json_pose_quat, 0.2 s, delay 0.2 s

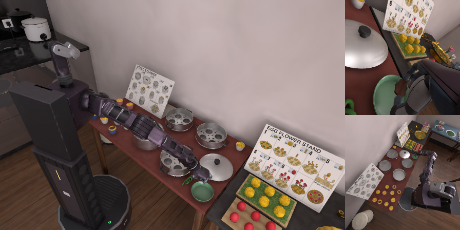R 94 -727 90, 0 1 -100, 26 -97 -1, 23, tips 13 14 91, 13 63 91, 5 37 58, -9 35 51, -18 34 46. Base. Camera -615 -812 1044, 74 28 -61, 38 -92 4
{"arm": {"position": [0.094, -0.727, 0.090], "rotation": [0.004, -0.992, -0.130, 0.001], "gripper": 0.023, "thumb": [0.013, 0.014, 0.091], "index": [0.013, 0.063, 0.091], "middle": [0.005, 0.037, 0.058], "ring": [-0.009, 0.035, 0.051], "little": [-0.018, 0.034, 0.046]}, "base": [0.000, 0.000, 0.000]}

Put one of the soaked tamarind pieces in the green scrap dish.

{"arm": {"position": [0.091, -0.734, 0.073], "rotation": [0.001, -0.995, -0.100, 0.002], "gripper": 0.020, "thumb": [0.013, 0.015, 0.090], "index": [0.013, 0.061, 0.091]}, "base": [0.000, 0.000, 0.001]}
